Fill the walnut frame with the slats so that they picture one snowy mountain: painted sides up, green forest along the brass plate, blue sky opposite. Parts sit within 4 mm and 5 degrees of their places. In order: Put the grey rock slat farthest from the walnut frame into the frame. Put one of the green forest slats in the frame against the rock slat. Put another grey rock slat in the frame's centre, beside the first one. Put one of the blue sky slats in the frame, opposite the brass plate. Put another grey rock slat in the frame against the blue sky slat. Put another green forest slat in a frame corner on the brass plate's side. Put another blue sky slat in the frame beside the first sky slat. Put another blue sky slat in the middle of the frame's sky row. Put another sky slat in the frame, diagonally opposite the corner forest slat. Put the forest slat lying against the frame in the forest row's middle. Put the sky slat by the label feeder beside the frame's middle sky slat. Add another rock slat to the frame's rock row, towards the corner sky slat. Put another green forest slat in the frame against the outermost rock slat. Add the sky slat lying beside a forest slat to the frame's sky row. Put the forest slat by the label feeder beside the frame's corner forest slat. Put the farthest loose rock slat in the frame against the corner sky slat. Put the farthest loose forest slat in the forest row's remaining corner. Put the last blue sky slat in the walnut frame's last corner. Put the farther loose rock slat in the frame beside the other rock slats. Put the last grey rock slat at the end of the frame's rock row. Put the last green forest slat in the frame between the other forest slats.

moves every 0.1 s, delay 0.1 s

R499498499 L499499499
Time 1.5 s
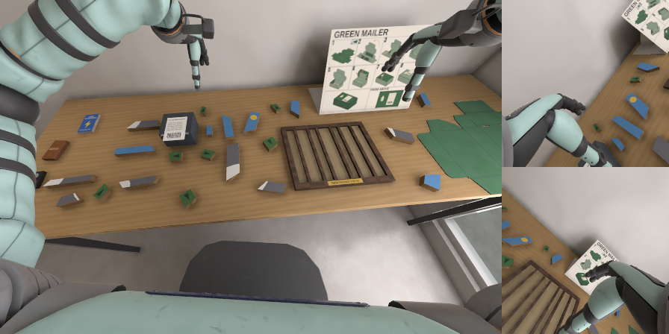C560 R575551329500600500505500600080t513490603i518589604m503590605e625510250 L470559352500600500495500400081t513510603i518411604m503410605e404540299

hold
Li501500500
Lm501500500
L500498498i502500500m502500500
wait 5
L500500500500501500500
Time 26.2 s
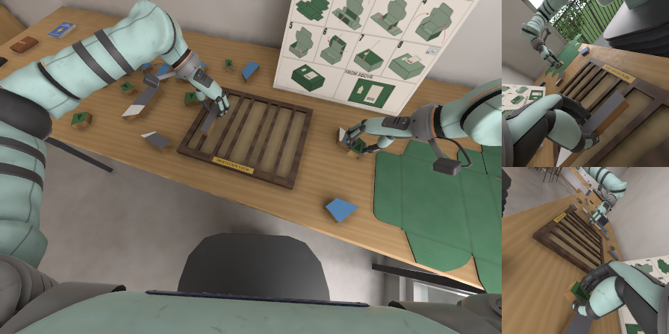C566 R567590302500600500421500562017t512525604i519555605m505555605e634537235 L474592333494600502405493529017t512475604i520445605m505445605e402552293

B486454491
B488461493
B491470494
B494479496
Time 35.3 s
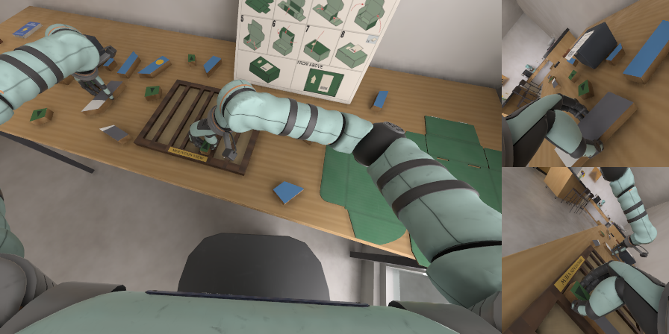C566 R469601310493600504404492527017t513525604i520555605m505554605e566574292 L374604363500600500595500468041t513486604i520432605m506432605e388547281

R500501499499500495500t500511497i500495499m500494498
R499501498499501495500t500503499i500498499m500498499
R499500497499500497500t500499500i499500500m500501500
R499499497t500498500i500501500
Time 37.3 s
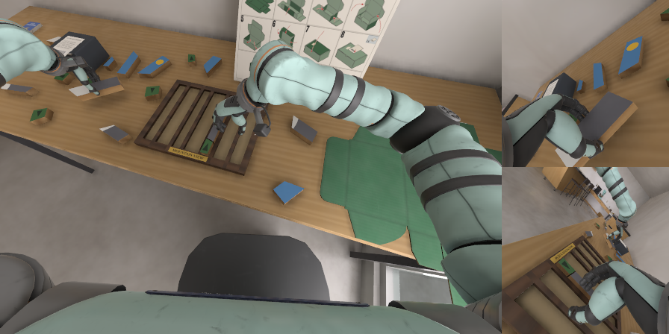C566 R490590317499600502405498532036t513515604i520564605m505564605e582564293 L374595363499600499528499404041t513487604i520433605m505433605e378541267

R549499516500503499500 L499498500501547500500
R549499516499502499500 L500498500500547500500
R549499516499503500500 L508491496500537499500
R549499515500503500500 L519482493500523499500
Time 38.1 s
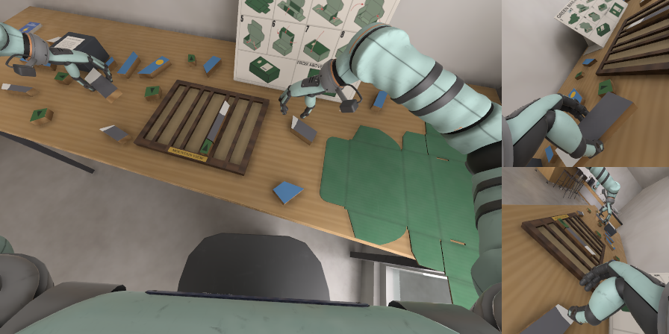C566 R533590331500600501408499539036t513515604i520564605m505564605e610562277 L386590360500600501431500427041t513487604i520433605m505433605e381548273

R549500516499503499500e512500488 L552499483499519499500
R549499515499503499500 L552498483500519498500
R549498515500503500500 L552498482500519498500e504502505
R549499515500503499500 L553499482499519499500e507502509
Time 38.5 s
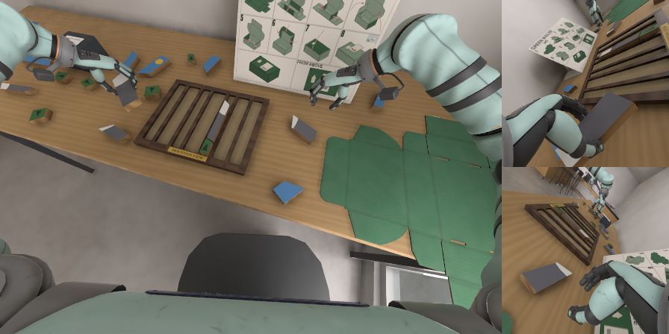C566 R554590338499600500410499543036t513515604i520564605m505564605e617560270 L407589353501600501413502450041t513487604i520433605m505433605e380549271

R548499515500503499500 L553498483499519499500
R548499515500503499500 L552499483500519499500
R548499515500503499500 L552499483500519499500
R548498515500503499500 L552499482500519499500
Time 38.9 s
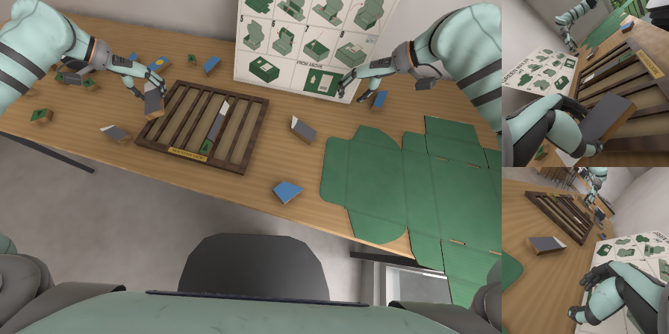C566 R576590345500600500412500547036t513515604i520564605m505564605e619559268 L430590346502600500403502477041t513487604i520433605m505433605e382550274

R548501515501503499500 L552498483500519499500
R547507515501503499500 L551499483500519499500
R541514513500503499500 L545502485500519499500
R533519510500503499500 L536507488500519498500
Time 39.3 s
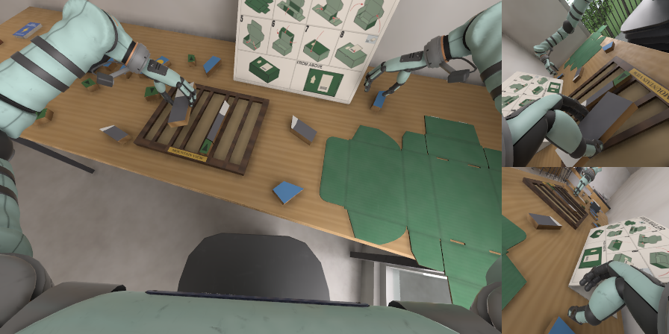C566 R597592352499600500414499551036t513515604i520564605m505564605e617558271 L453590339503600500400503506041t513487604i520433605m505433605e390554282

R521516507500502499500 L524509491500515498500
R511510503 L512507494500509499500
R504504500 L505503497500504500500
L501500498t500484497
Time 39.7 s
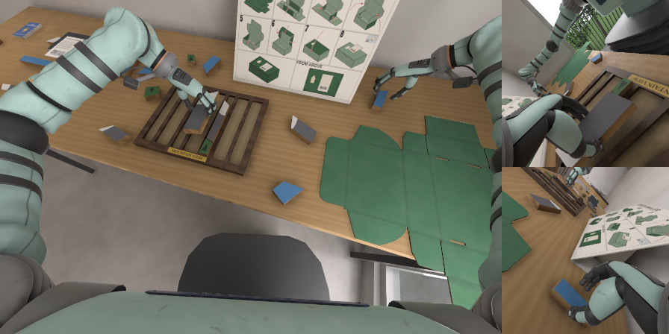C566 R608599356499600500415500553036t513515604i520564605m505564605e613558275 L464594335505600499404505528041t513487604i520433605m505433605e397558287

hold
hold
hold
hold
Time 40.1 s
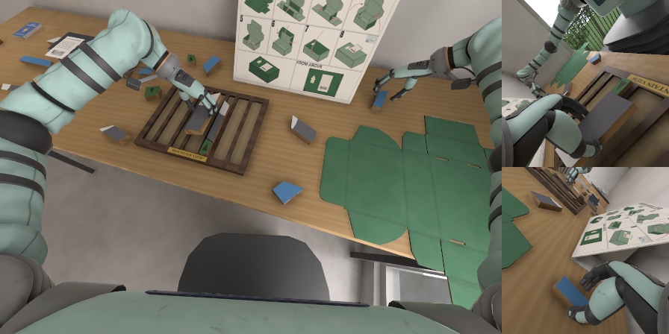C566 R608600356500600500415500553036t513515604i520564605m505564605e613559275 L465594335504600499404505529041t512487604i520433605m505433605e397558288

R498498499 L499499499
R497497499 L498499499
L498499499
hold
hold
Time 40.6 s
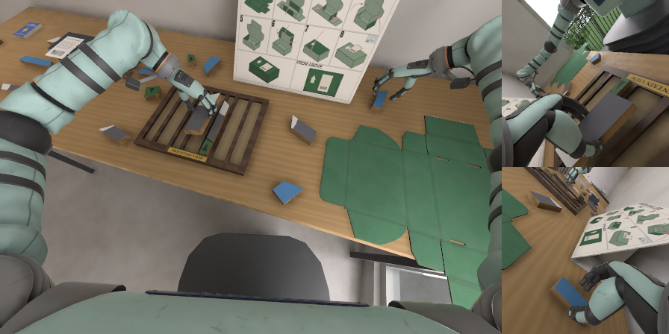C566 R608599356500600500415500553036t513515604i520564605m505564605e613558275 L464594335504600499404505529041t512487604i520433605m505433605e397558288

R499506499 L499504499501500499500
R499512500t500503500i500497500m500497500 L499509498502500499500
R499511499t500508500i500492500m500491500 L499510498
R499507499t500512500i500488500m500488500 L500507499
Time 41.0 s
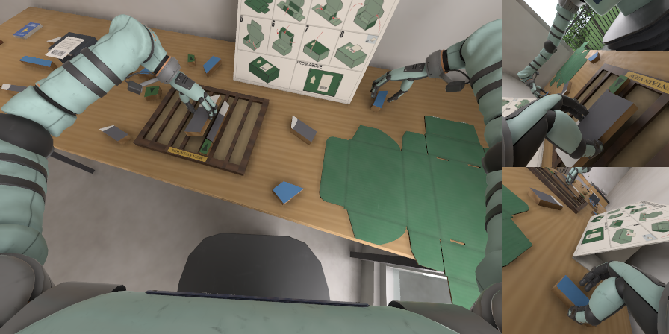C566 R608602357500600500415500553036t513515604i520564605m505564605e612560276 L464597335505600500404505529041t512487604i520433605m505433605e397560287

R500503498t500502500i500498500m500499499 L500505499
Rt501506499i500498499m500498498 L499503499
Rt501512496i499496498m500495497 L498501500
Rt501515496i499493498m500492498 L497499500
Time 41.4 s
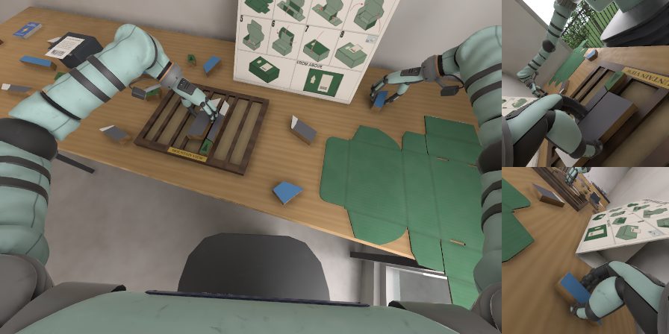C566 R608605357500600500415500553024t513521604i520558605m505558605e611561276 L464600335505600500404505529041t512487604i520433605m505433605e397562286

R499498499 L498499499501500502500
Rt501514496i499492498 L499499499502500503500t501488498i500507499m500507498
L500499499501500503500t500496500i500502500m500503500
Lt500501500i500499500m500499500
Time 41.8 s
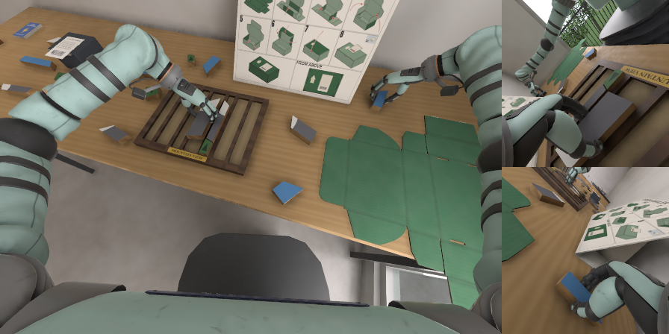C566 R608605357500600500415500553021t513523604i520557605m506557605e611561276 L463600336503600501404503529041t512486604i520433605m505433605e397561286

L499498498500500501500t500501500m500499500
L499498498t500502500i500498500m500498500
Lt500502500i500498500m500498500
R499498498 L500499499t500503500i500497500m500497500
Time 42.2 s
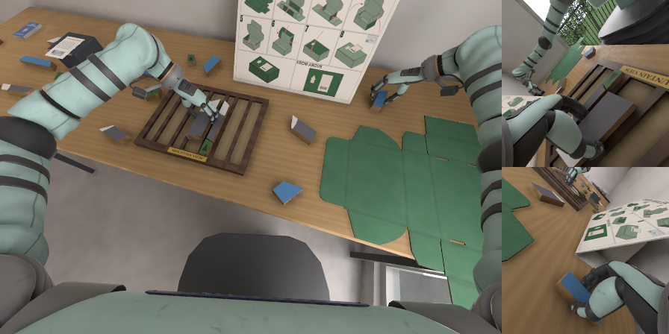C566 R608605357500600500415500553021t513523604i519557605m506556605e611561276 L463600335501600501404501529045t512488604i520431605m505431606e397561287

R499495498 Lm500497500
R499481498 L500498499i500499500
R500466497 L500497499i500501500m500497500
R502464489500504500500 L500494499i500501500m500497500
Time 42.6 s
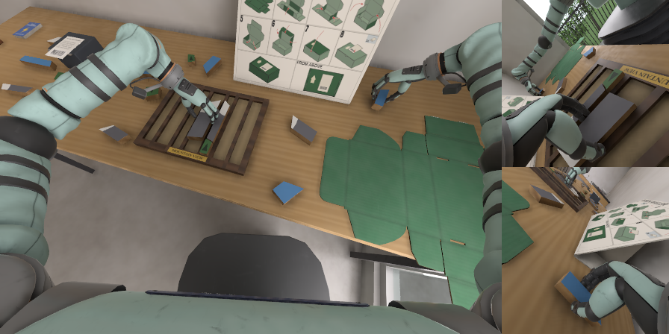C566 R608602357500600500415500553021t513523604i519557605m506557605e612559276 L464600335501600501404501529049t512491604i520429605m505429605e397561287

R504470480500509500500 L500491499m500497500
R507482469500513500500 L500483498t500502500m499500500
R510493461500514501500 L500478498501497500500t500497500i500503500m500503500
R511498455500514501500e530489447 L500485499500482500500t500495500i500505500m500505500e489490494
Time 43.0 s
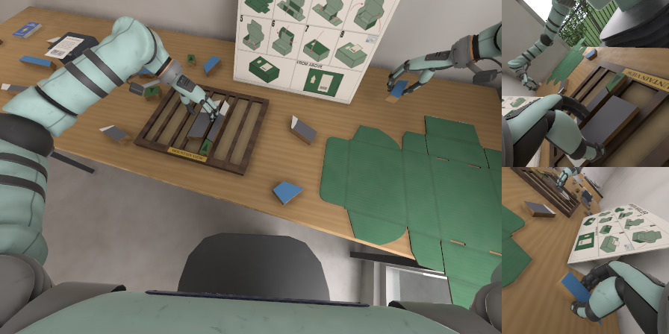C566 R610590349501600500422501563021t513523604i519557605m506557605e622556264 L464596335501600501404501529051t512491604i520429605m505426605e397559287

R511499454500515501500 L499494499500465500500i500505500m500505500
R509499459500515501500 L498498499500458499500t500496500i500504500m500505500
R506498468500514501500 L498499499500457498500t500501500i501500500m500502500
R504499480499510501500 L499499500500457499500t501496500i500502500m500502500
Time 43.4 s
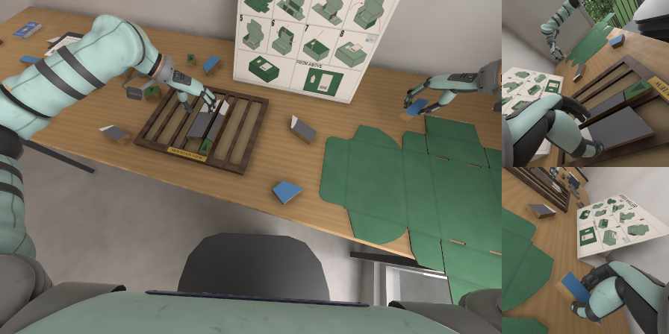C566 R614589331501600501439500579021t513523604i519557605m506557605e634547241 L464592335500600502401500486041t512487605i520434605m505432605e389554282

R502499489499506501500 L500499500500457499500t500499500i500501500m500502500
R501500495 L500499499500457499500t501496500i500502500m500503500
L500499499500457499500t501490498i500506499m500506498
L500499499500457499500t500501500i500501500m500501500
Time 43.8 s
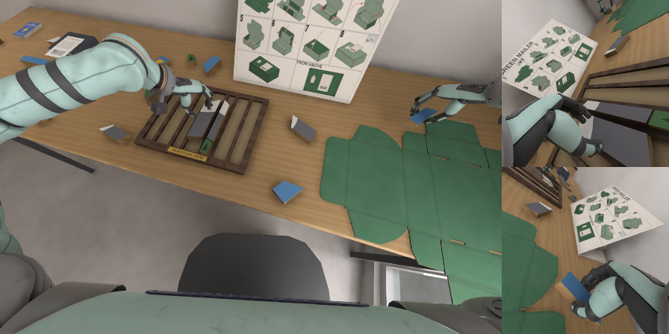C566 R616590325500600500447500585021t513523604i519557605m506557605e635541234 L463593336500600501430501428037t513485605i520436605m505435605e385549278

L498497499501459499500t500503500i500499500
L487492498501469500500
L476489496499480501500
L468493495499483501500
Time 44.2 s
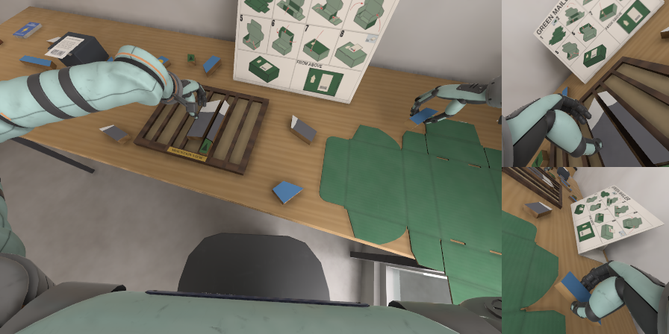C566 R616590325500600500447500585021t513523604i519557605m506557605e635541234 L463592335501600502477502403035t513484604i520437605m505436605e387547281

L465499495499483501500
L474504497499488501500
L486505498499493500500
L494503499500496500500
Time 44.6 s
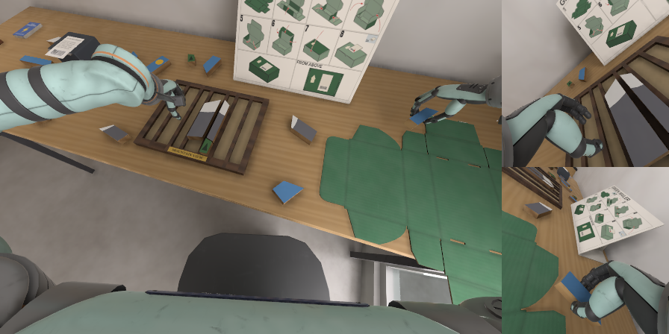C566 R616590325500600500447500585021t513523604i519557605m506557605e635541234 L449591334500600500504500400037t513485604i520436605m505436605e383543276

L498501499
hold
hold
hold
B500503499
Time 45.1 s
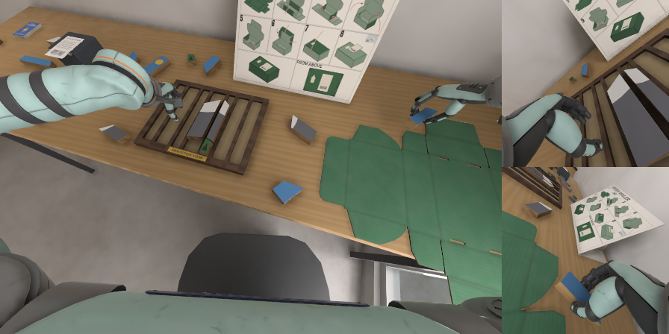C566 R616590325500600500447500585021t513523604i519557605m506557605e635541234 L447592334500600500507500400037t513485604i520436605m505436605e382543275

B500508498
B500514497
B500520496
B499526495
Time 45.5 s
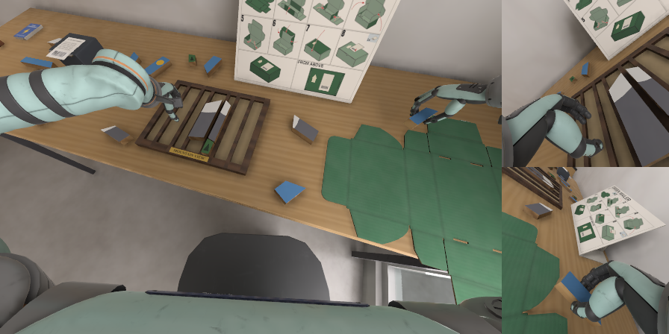C566 R615590325500600500447500585021t513523604i519557605m506557605e634541234 L447592334500600500507500400037t513485604i520436605m505436605e381543275

B499532494
B500537493
B500541492
B500546491
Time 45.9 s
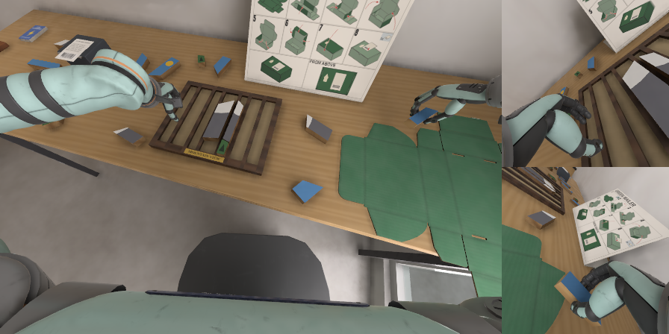C566 R615590325500600500447500585021t513523604i519557605m506557605e635541234 L447592334500600500507500400037t513485604i520436605m505436605e381543275

B500551491
B499555490
L498499499500500500500 B499559489
B500563488
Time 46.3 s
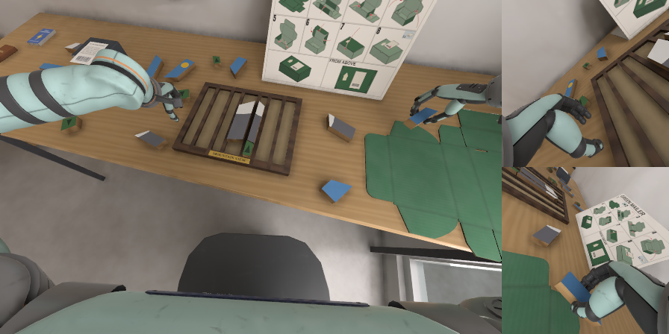C566 R615590325500600500447500585021t513523604i519557605m506557605e635541234 L447592334500600500507500400037t513485604i520436605m505436605e381543275

B500565487
B500567487
L499498499 B500569487
B500571486
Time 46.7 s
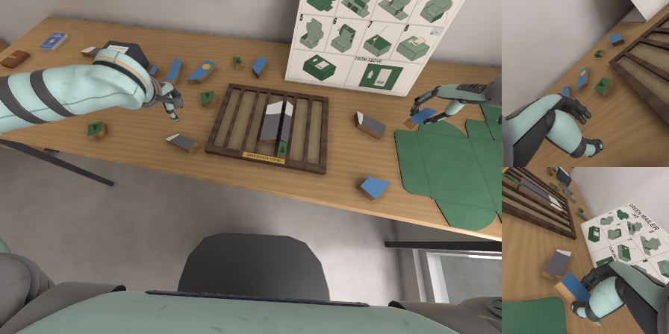C566 R616590325500600500447500585021t513523604i519557605m506557605e635541234 L447592334499600500507500400037t513485604i520436605m505436605e382543275

Rt500514496i500493499 B500572486
B500573486
B500573486
B499572486
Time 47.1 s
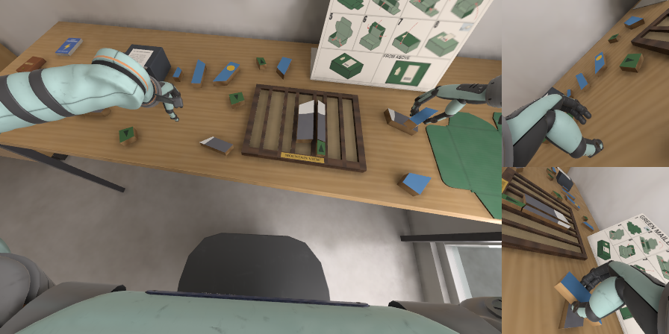C566 R616590325500600500447500585021t512523604i520556605m506557605e635541234 L447592334500600500507500400037t513485604i520436605m505436605e382543275

B499571487
B500570487
B500568487
B500566487
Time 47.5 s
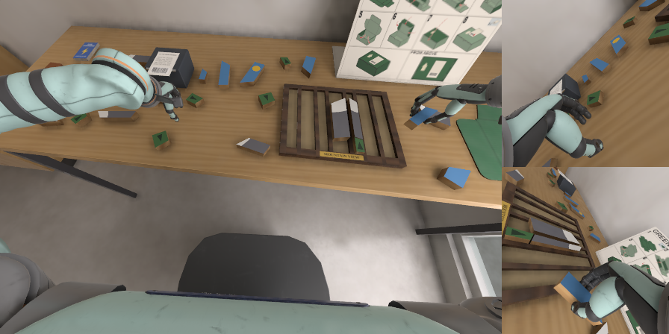C566 R616590325500600500447500585021t512523604i520556605m506557605e635541234 L447592334500600500507500400037t513485604i520436605m505436605e382543275

Rt502514496m499492497 B500563488
B500560488
B500556489
B499552490
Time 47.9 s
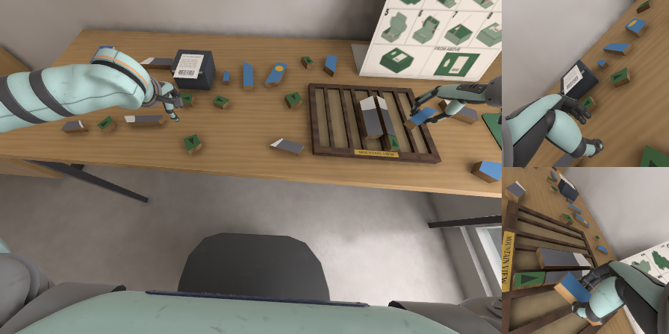C566 R616590325500600500447500585021t512523604i520556606m505557605e636541234 L447592334500600500507500400037t513485604i520436605m505436605e383543275

B499548491
B500543492
B500538493
B500533494
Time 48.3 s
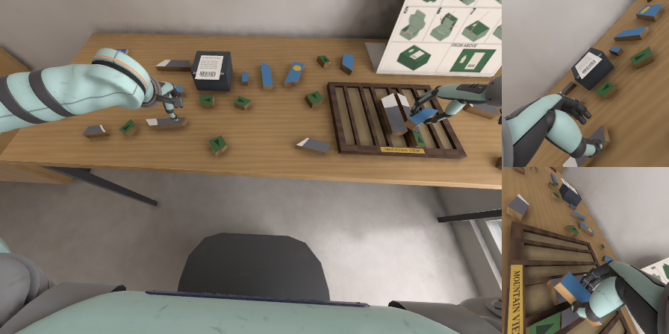C566 R616589325500600500447500585021t512523604i520556606m505557605e636541234 L447592334500600500507500400037t513485604i520436605m505436605e383543275

B500527494
B500521495
B500516497
B500510499
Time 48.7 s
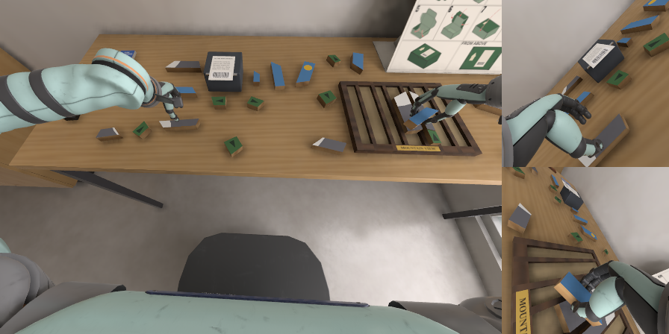C566 R616590325500600500447500585021t512523604i520556606m505557605e636541234 L447592334500600500507500400037t513485604i520436605m505436605e383543275

hold
hold
hold
L500510496
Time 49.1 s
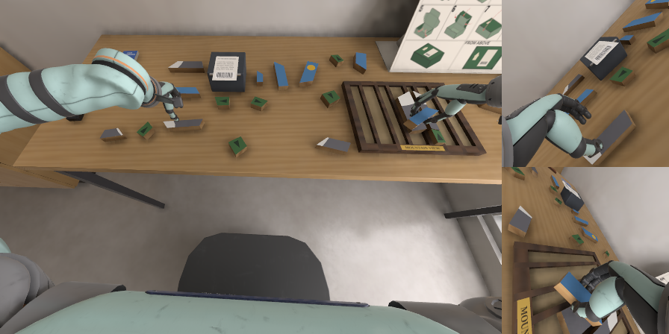C566 R616590325500600500447500585021t512523604i520556606m505557605e635541234 L447592334500600500507500400037t513485604i520436605m505436605e383543275

L499522493
L499523495
L499517498t500497500i500502500m500503500
L499512499t500492500i500508500m500509500
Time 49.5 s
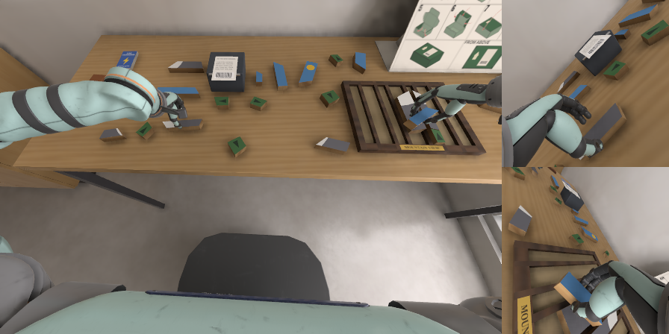C566 R616590325500600500447500585021t512523604i520556606m505557605e635541234 L447600332499600500507500400037t513485604i520436605m505436605e382547275

Rt503515496i499493498m500493498 L500508499t500488500i500511500m500512500
Lt500496500i500504500m500503499
Lt500496499m500502499
L499499499t501490497i499503499m500504498
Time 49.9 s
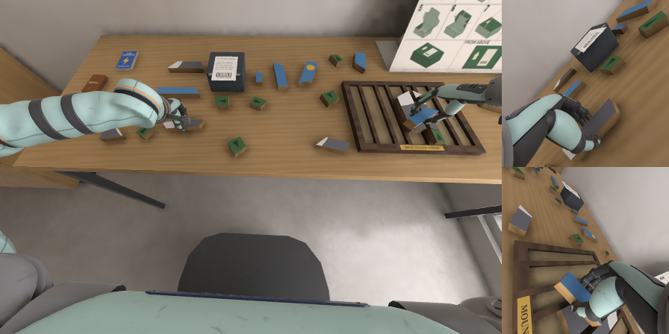C566 R616590325500600500447500585021t513523604i520556605m505556605e635541234 L447604332500600500507500400023t513479605i520443605m505444606e382550275

Lt501484495i499506498m500507497
Lt501486496i499507498
Lt501486496i499508498m500509497
hold
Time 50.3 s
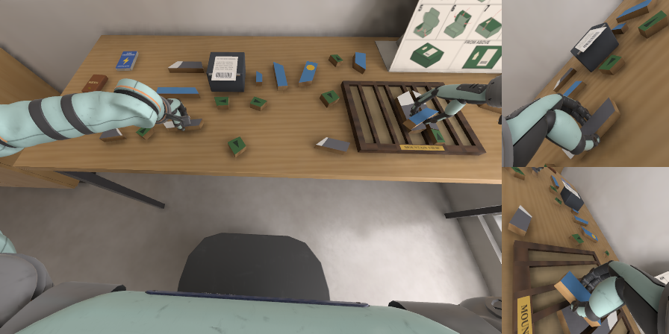C566 R616590325500600500447500585021t514523604i520557605m506557605e635541234 L447604332500600500507500400021t513477604i520443605m505443605e382550275

hold
L499498499
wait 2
R499498509500506501500t500514496 L499481499
R498498521500512501500 L499467499
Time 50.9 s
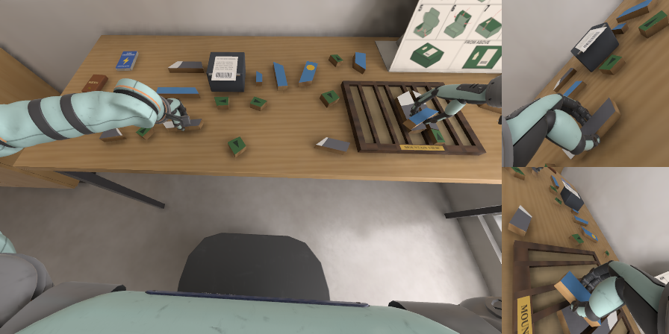C566 R616590325500600500447500585021t514523604i520557605m506557605e635541234 L447604332500600500507500400021t513477604i520443605m506444605e382550275

R497499532500515501500 L500476499
R497499541501518502500 L500491499
R497498549501520502500
R496498551500520502500
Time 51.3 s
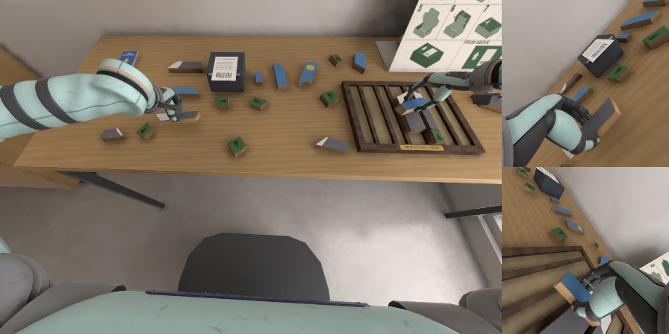C566 R615590339497600500467499594021t513523604i520557605m506557605e632548245 L447595332499600500507500400021t513477604i520443605m506444605e382545275

R495501544500519502500
R496504533501518501500
R498506520501514500500 L499498498
R499505510500512500500
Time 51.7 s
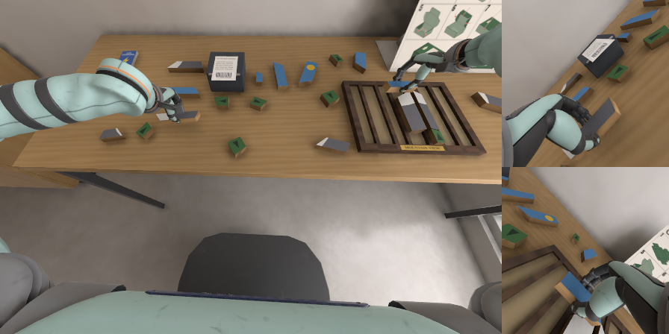C566 R614591358493600500495500600021t513523604i520557605m506557605e625553261 L447595332499600500507500400021t513477604i520443605m506444605e382544274

R499503504499526500500
R499500500498542500500
R499498499497549500500
R499497499497551499500
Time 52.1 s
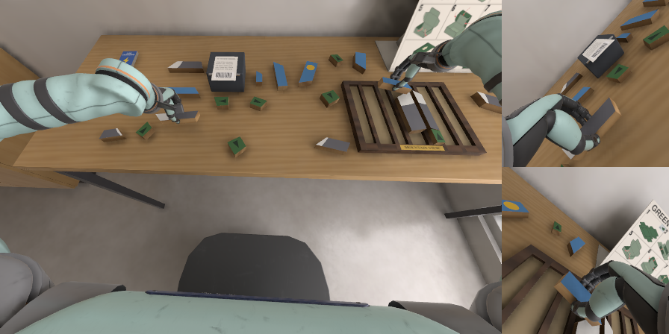C566 R613594361492600500534503594021t513523604i520557605m506557605e622553265 L447595332499600500507500400021t513477604i520443605m506444605e381544274

R500498500497551499500
R500498500496551499500
R499498499496551499500
R498498498496548499500
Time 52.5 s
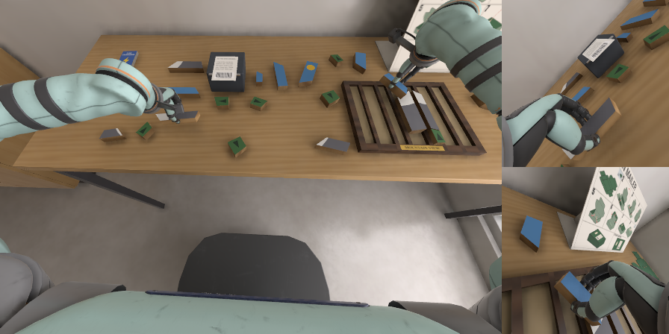C566 R614594362492600501590507544021t513523604i520557605m506557605e613552277 L447595332499600500507500400021t513477604i520443605m506444605e382544274

R499501498497531499500
R499504497499513499500
hold
hold
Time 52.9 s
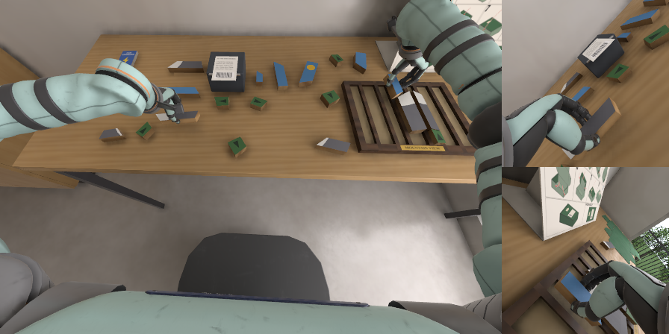C566 R614595361493600501600507497021t513523604i520557605m506557605e602551286 L447595332500600500507500400021t513477604i520443605m506444605e382544274

hold
R499499499
hold
hold
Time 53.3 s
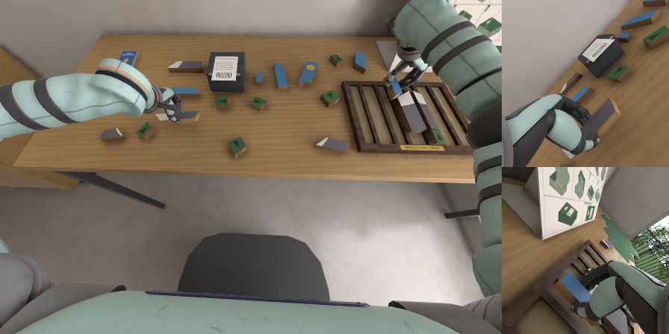C566 R614595361493600501600507496021t513523604i520557605m506557605e601552286 L447595332500600500507500400021t513477604i520443605m506444605e382544274

R498503498499500499500
R497507498
R498508498
R499508498
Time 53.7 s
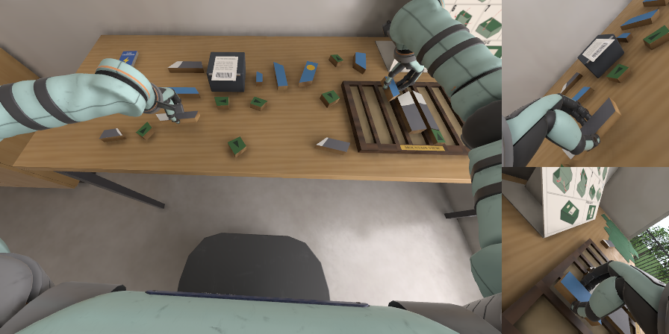C566 R613597361494600500600506496021t513523604i520557605m506557605e600553287 L447595332500600500507500400021t513477604i520443605m506444605e382544274

R500506498
R500502498
R501500498
R502500498500500499500
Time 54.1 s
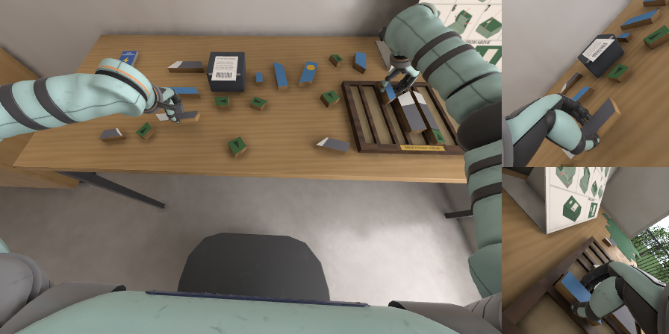C566 R613600361494600500600506496021t513523604i520557605m506557605e600554287 L447595332500600500507500400021t513477604i520443605m506444605e382544274

R501500498500500497500
R499500499500500495500t502511497i499494498m499495498
R498501500500500495500t501504499i500498499m500499499
R498500501500500497500t500499500i500501500m500501500
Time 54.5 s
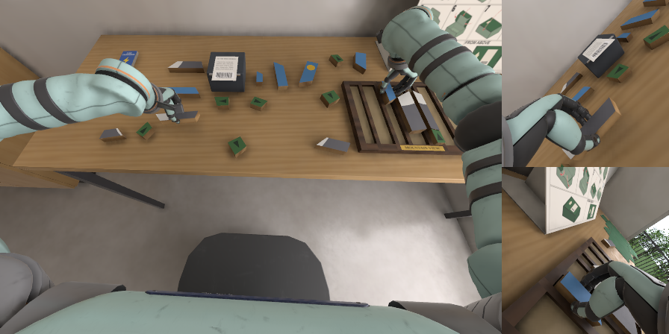C566 R614601362499600499600501496021t513523604i520556605m505556605e599555287 L447595332500600500507500400021t513477604i520443605m506444605e382544274

R499499501i500502500m500502500
Rt500498500i500502500m500502500
Rt501498500i500502500m500502500 Lm499507498
Rt501494500i500505500m500505500
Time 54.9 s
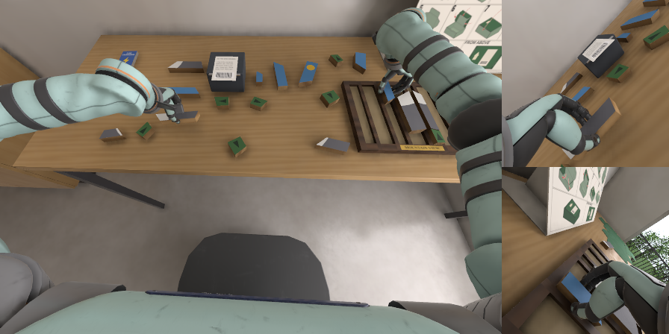C566 R613602363501600499600499496025t512521604i520559605m505559605e597555288 L447595332500600500507500400021t513477604i520443605m506444605e382544274

Rt501493500m500504500
Rt500492501i500503500
R499498498 L499498499
R500488498t500499500m500501500 L491490500
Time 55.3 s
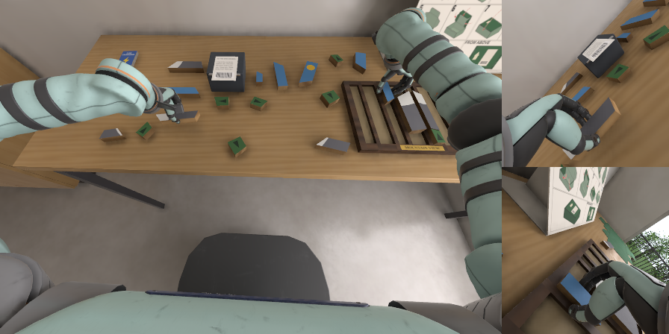C566 R613602363501600499600499496033t513517604i520563605m505562605e597555288 L447595332500600500507500400021t513477604i520443605m505444605e382544274

R500476498t500501500i500502500m500503500 L480480501
R491471497500496500500t500498500i500505500m500505500 L466482502
R481473495500492500500t500497500 L455492502
R469482495500489500500e504494499 L455498502
